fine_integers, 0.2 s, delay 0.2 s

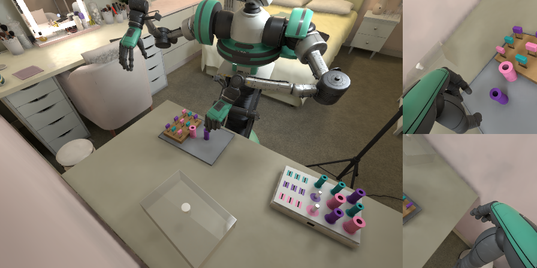R 382 -404 306, 0 0 -100, 100 0 0, 96, tips 15 -12 123, 21 106 124, 4 106 125, -13 107 122, -28 104 102. L 445 -6 112, -1 1 -100, -89 45 2, 25, tips 15 -19 124, 15 -74 125, 6 -44 74, -10 -40 66, -21 -39 59. Base. Camera 1023 209 719, -62 -30 -73, -42 91 -2
38226,-40431,30614,-22205,-22217,12,9600,1493,-1202,12307,2112,10564,12425,394,10632,12533,-1255,10667,12163,-2815,10435,10223,44505,-551,11165,16496,-26699,-283,2481,1510,-1919,12400,1499,-7430,12529,625,-4371,7423,-979,-4004,6579,-2141,-3906,5931,0,0,0

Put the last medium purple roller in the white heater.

38235,-40435,30639,-22205,-22220,-7,9600,1492,-1200,12307,2112,10562,12425,393,10631,12533,-1256,10666,12164,-2816,10434,10224,43463,-4517,9228,15412,-27327,-295,2520,1525,-1916,12402,1495,-7349,12534,622,-4383,7447,-982,-4004,6582,-2073,-3918,5887,7,14,0
